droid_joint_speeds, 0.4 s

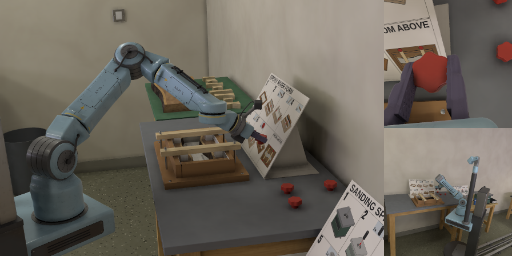R joints -13 54 -67 108 -38 -48 -85, 624 -316 150, 72 -41 -56, -50 -87 0, 32. Torso joints 501. Base. Camera -559 -1313 693, 63 71 -31, 74 -67 -5

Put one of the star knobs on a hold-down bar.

[-0.32, -0.15, 0.06, 0.18, 0.07, -0.31, -0.26, 1.00, 0.000, 0.000, 0.000, 0.000]
